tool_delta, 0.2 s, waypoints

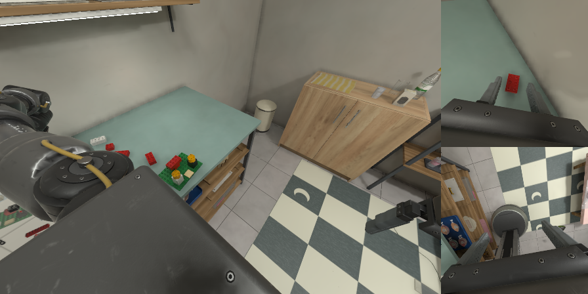R 327 290 34, 0 100 0, 77 0 -64, 110. L -821 493 423, -66 74 -14, -20 0 98, 52. Base. Head 40 47. Camera 563, 1 74 67, 100 -1 0

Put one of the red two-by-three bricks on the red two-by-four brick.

R499500500500500500500 L493500520500500500500 B500500500
